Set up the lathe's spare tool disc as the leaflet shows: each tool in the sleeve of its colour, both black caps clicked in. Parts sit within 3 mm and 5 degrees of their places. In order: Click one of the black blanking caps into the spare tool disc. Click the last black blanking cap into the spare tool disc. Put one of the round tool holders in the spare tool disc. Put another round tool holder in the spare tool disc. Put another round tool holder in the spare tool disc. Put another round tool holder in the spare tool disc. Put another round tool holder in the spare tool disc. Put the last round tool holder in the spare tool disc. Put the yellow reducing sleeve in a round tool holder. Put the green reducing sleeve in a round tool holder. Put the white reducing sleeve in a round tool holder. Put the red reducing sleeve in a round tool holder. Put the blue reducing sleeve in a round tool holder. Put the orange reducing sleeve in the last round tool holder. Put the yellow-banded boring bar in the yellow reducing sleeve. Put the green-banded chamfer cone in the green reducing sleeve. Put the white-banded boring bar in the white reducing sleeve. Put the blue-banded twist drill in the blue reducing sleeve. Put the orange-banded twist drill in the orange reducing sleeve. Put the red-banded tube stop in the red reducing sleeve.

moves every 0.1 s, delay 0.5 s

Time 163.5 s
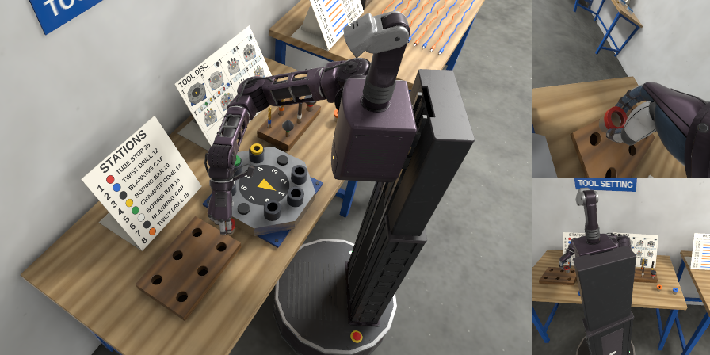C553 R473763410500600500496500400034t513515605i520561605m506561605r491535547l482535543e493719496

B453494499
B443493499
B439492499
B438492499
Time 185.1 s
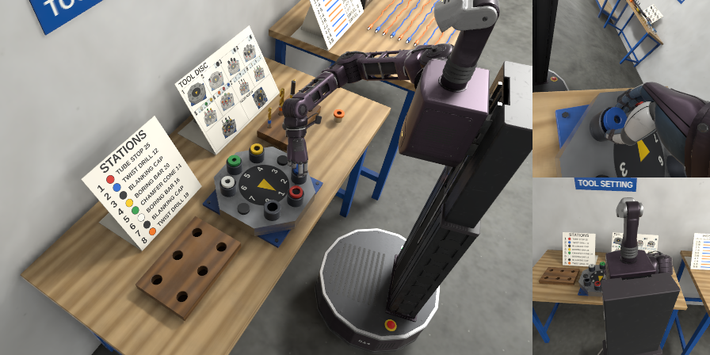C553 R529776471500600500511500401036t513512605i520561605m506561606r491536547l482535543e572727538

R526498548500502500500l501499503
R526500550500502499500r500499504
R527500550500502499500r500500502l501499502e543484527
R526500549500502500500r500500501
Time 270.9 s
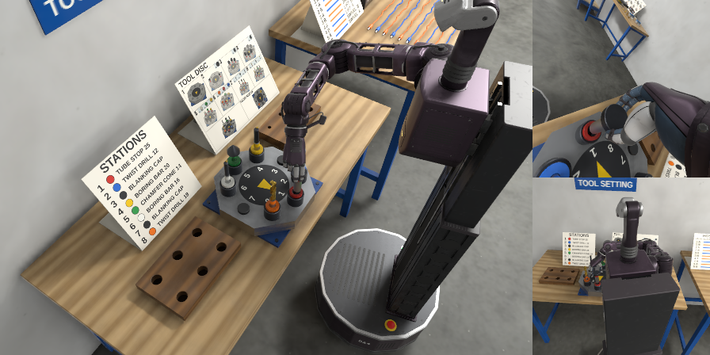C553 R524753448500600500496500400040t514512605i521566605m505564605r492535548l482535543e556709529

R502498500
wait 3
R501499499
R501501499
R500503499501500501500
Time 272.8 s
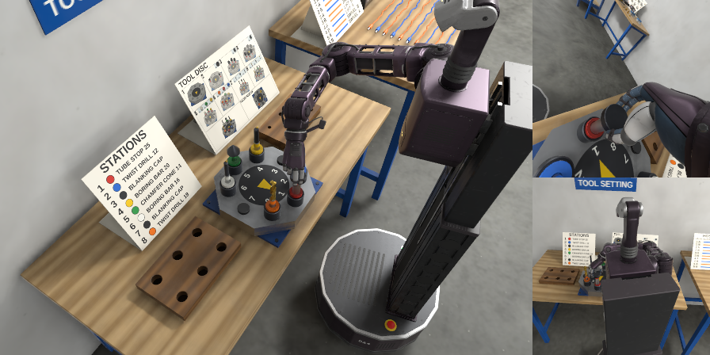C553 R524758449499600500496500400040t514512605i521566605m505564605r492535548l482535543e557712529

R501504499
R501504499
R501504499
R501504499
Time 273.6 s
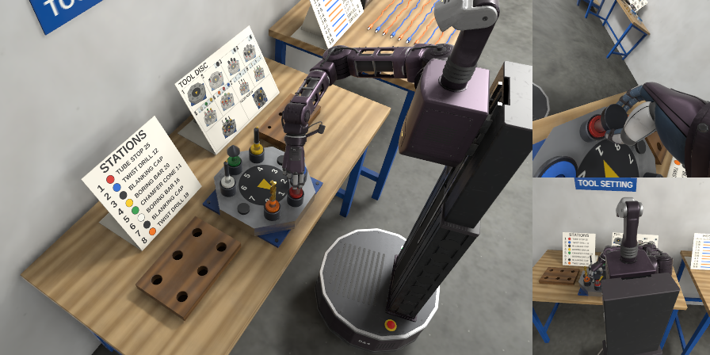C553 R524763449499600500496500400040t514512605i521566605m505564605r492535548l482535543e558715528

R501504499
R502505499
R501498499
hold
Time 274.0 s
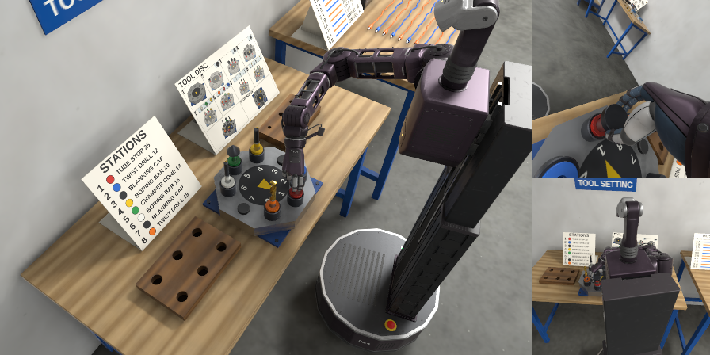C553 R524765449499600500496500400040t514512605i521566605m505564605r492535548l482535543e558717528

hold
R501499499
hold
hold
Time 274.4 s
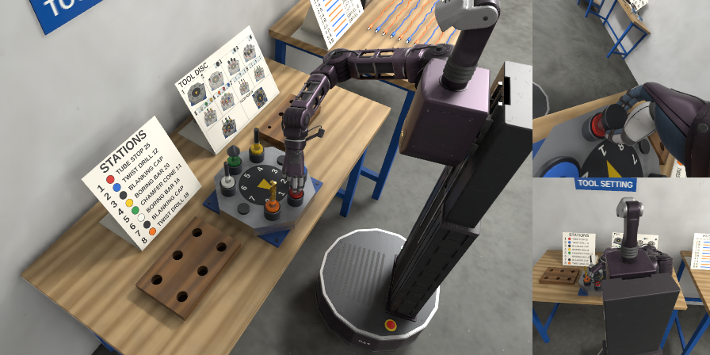C553 R524766449499600500496500400040t514512605i521566605m505564605r492535548l482535543e559717528

R501499499t502530492m500486495
Rt501515498i499493499m500493498
R501497499t500499500i500501500m499500500
R501493499t500498500i500503500m500502500
R501486499t500496500i500504500m500504500
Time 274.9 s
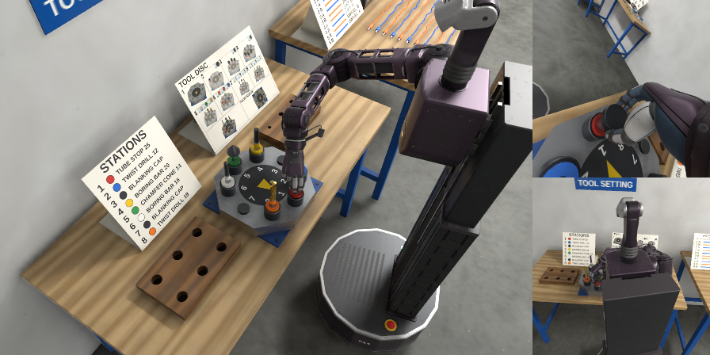C553 R524766449499600500496500400040t513512605i521566605m506564605r492535548l482535543e559717528

R501474499t500489499i500511500m500511500r500500501l500499502
R502462498t500490500i500508500m500511500r500498503l500498503
R505455494t500494500m500507500r500499505l500498505
R511453488t499500500r500499503l500500503
R519460479i499500500r500500502l500500503
R526470472r500500502e489480487
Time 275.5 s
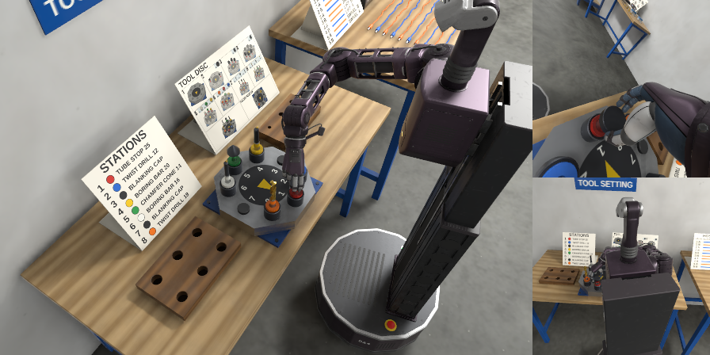C553 R524763449499600500496500400046t513509605i521569605m505567605r492535548l482535543e558716528

R532483464e488486481
R535491461r500500502l501500501
R535497461r500500502
R532499465
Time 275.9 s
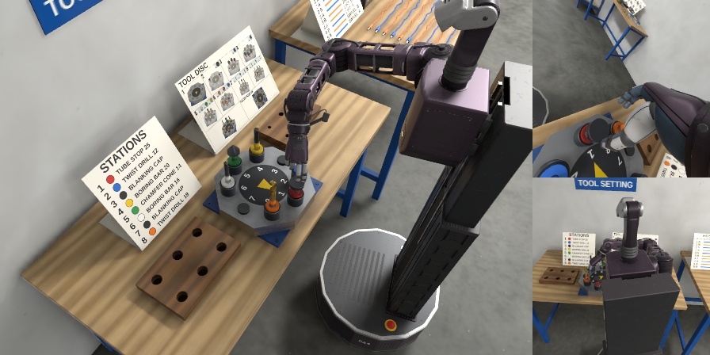C553 R526747447499600500496500400063t513501605i521577606m505577605r492534552l481533547e556707529

R525500474
R518500481
R510500489
R505500495
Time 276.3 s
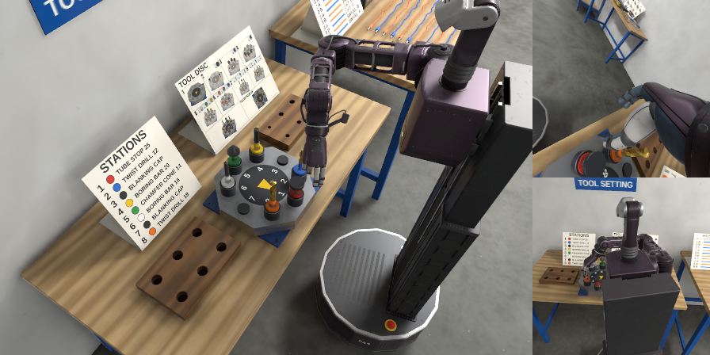C553 R538738434499600500496500400062t512502605i520577606m505577605r492534554l482533549e551701521

hold
R501500499
hold
hold
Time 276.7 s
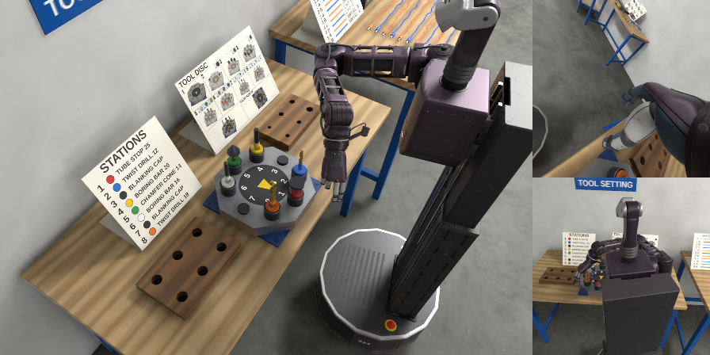C553 R549738422499600500496500400062t512502605i520577606m505577605r492534555l482533550e548701512

hold
hold
hold
hold
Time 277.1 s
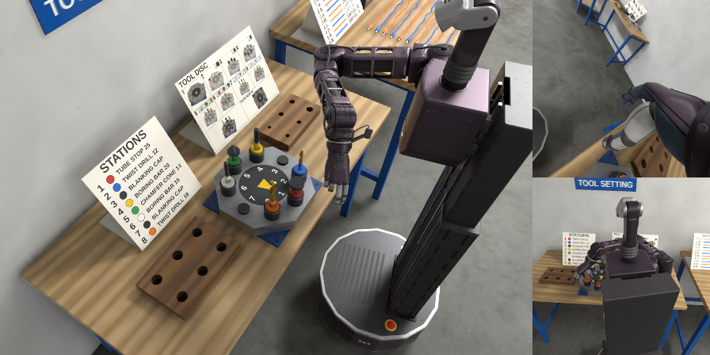C553 R550738421499600500496500400062t512502605i520577606m505577605r492534555l482533550e547701511

hold
hold
hold
hold
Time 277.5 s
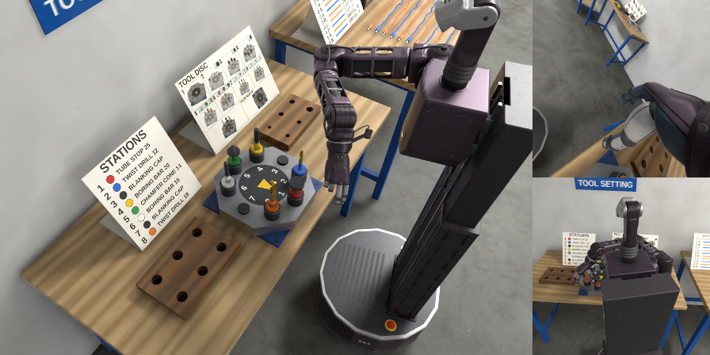C553 R550738421499600500496500400062t512502605i520577606m505577605r492534555l482533550e547701510

hold
hold
hold
hold
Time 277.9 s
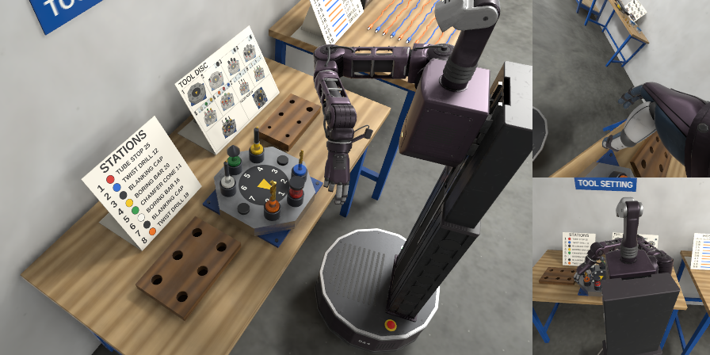C553 R550738421499600500496500400062t512502605i520577606m505577605r492534555l482533550e547701510

done
